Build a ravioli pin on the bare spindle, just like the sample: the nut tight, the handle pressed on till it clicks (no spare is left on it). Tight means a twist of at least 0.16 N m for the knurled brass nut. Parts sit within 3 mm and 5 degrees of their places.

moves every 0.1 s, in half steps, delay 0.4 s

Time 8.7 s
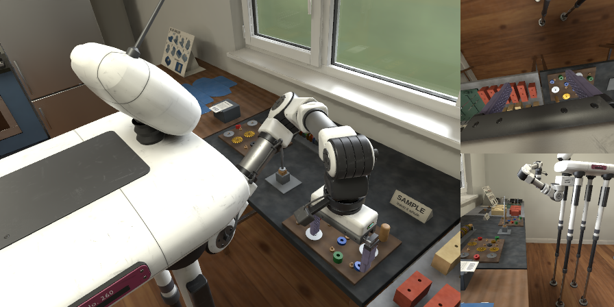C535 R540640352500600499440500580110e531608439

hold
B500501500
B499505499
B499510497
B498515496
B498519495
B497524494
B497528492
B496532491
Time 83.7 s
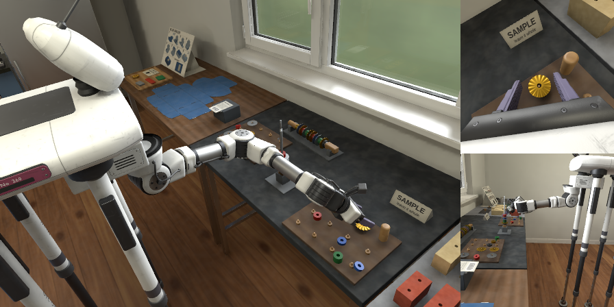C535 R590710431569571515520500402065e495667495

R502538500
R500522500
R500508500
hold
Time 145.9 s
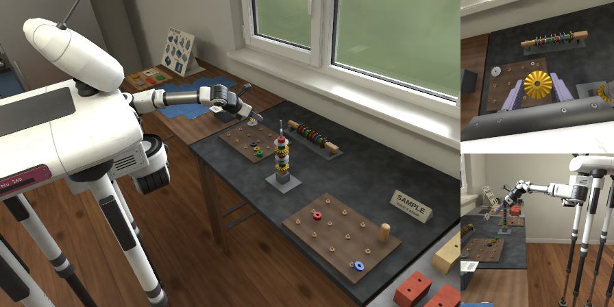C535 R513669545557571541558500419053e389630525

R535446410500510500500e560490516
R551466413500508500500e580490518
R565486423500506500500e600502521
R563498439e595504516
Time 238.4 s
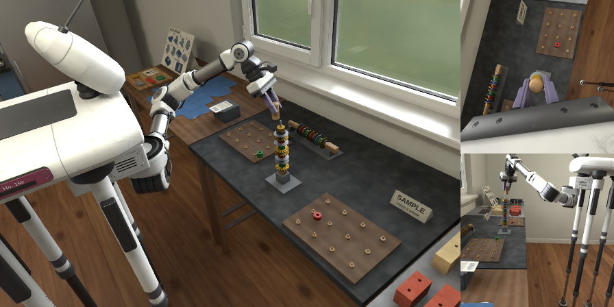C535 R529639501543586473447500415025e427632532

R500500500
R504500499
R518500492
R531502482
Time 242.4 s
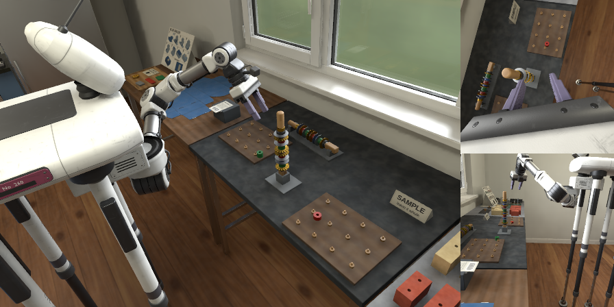C535 R515637490543586474448500415050e416632532

hold
R500500500502500500500
hold
hold
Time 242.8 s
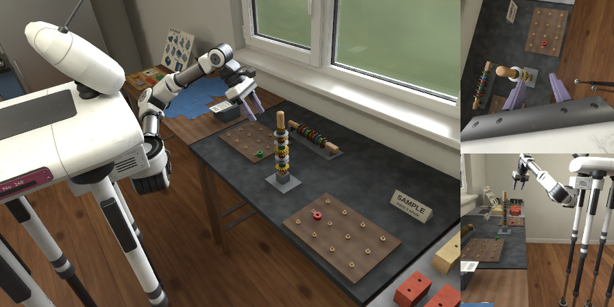C535 R512637488543586473447500415050e414632532

hold
hold
hold
hold
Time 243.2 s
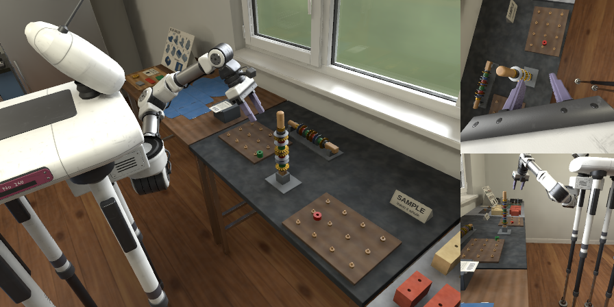C535 R512637488542587474447500415050e414632532

hold
hold
hold
hold
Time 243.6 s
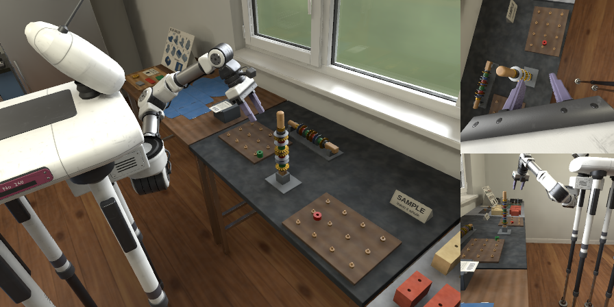C535 R512637488542587474447500415050e414632532

hold
hold
hold
hold
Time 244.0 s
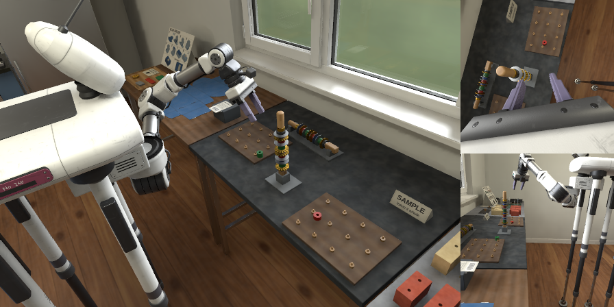C535 R512637488542587474447500415050e414632532

done
